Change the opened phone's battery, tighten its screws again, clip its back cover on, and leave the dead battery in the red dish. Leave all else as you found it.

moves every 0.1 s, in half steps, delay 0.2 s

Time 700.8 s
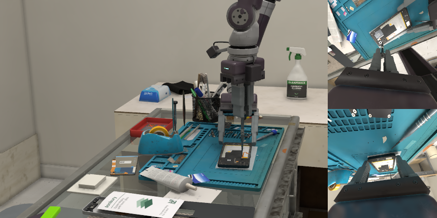C515 R544614587488580441598500480074e582506622 L543587559500600500570500571014e569465550

hold
L502500500
hold
hold
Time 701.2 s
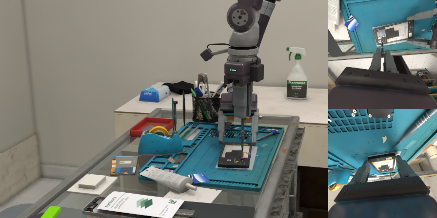C515 R544614587488580441598500480074e582506622 L543588559500600500557500582014e569466550

L504502500500498500500
L504504500
L504504500
L504504500
L502504500
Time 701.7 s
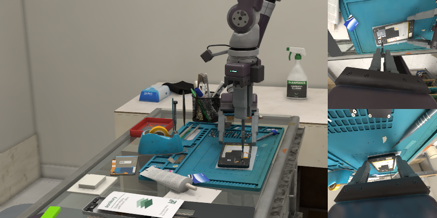C515 R544614587488580441598500480074e582506622 L544588559500600500557500582014e568466550

L502502500
L502502500
hold
hold
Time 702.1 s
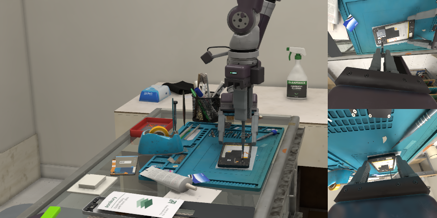C515 R544614588488580441598500480074e582506622 L544589559500600500557500582014e568467550

hold
L502500500500508502500
L502500500500546502500
L502500500500588500500
L502500498500612500500
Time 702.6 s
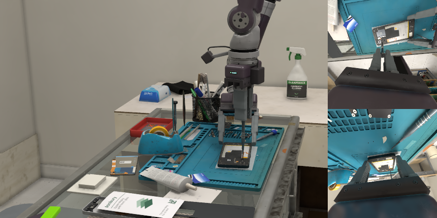C515 R544614588488580441598500480074e582506622 L544589559500600500567500574014e568467550

L502500498500616500500
L502500500500616500500
L502502500500616500500
L502500500500616500500
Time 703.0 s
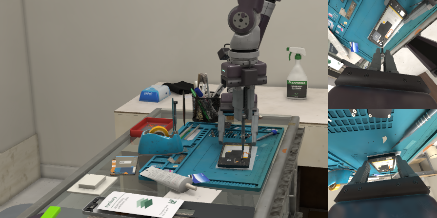C515 R544614587488580441598500480074e582506622 L544589559500600500600500503014e568467550

L502500500500616500500
L502500500500616502500
L502500500500616502500
L502500500498616500500
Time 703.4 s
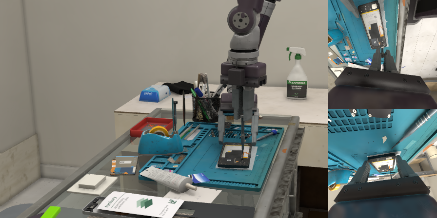C515 R544614587488580441598500480074e582506622 L544589559500600500569500427014e568467550

L502502500498616500500
L502500500500616500500
L502500500500616500500
L502500500500616500500
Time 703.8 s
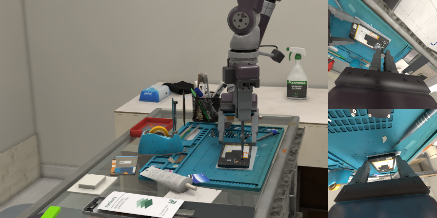C515 R544614587488580441598500480074e582506622 L544589559500600500492500400014e567467550

L504500500498616502500
L502502500498616502500
L502500500500614500500
L502500500500614500500
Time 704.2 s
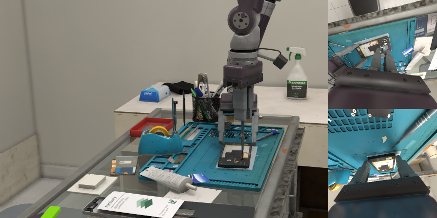C515 R544614587488580441598500480074e582506622 L544589559500600500415500448014e568467550

L502500500500616502500
L502500500498616502500
L502500500498616502500
L502502500500616502500
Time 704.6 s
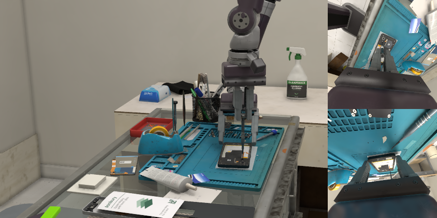C515 R544614587488580441598500480074e582506622 L544589559500600500402500517014e567467550

L502500500500616500500
L502500500500614500500
L502500500500606502500
L502496500500568502500
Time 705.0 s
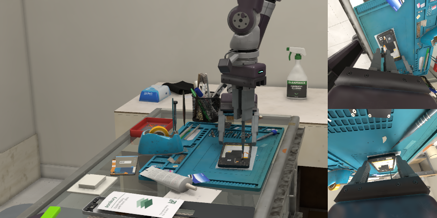C515 R544614587488580441598500480074e582506622 L544589559500600500447500585014e567467550

L502492500500520500500
L502492500500458500500
L504496498500412500500
L504498500500390500500
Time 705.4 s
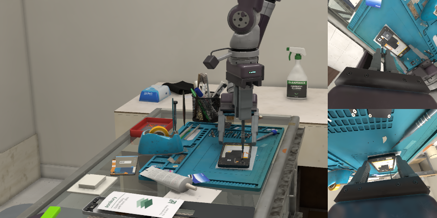C515 R544614587488580441598500480074e582506622 L544588559500600500463500593014e568466550

L502498500500386500500
L502498500500386500500
L502500500500384500500
L502500500500386500500
